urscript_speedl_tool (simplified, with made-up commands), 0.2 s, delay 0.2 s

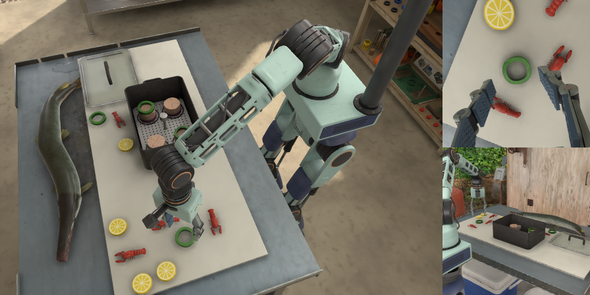R -87 868 382, 0 100 0, -90 0 44, 70. Base. Camera 957, 1 81 59, 100 -1 0

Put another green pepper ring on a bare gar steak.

speedl(in_tool([-0.001, 0.006, 0.071, 0.00, 0.00, -0.20]), a=5)
rq_move(125)
set_base([0.000, 0.000, 0.00])
